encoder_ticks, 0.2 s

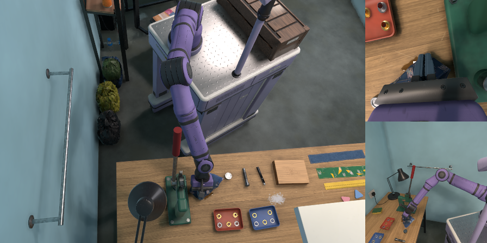R joints -46 69 28 83 -111 20 -86, 588 647 823, 28 51 -82, 87 -48 0, 2. Camera 915 767 2144, -31 -33 -89, -84 54 10
1520,2834,2363,2997,782,2273,1069,2

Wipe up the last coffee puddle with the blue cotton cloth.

1492,2841,2363,2983,801,2288,1069,5
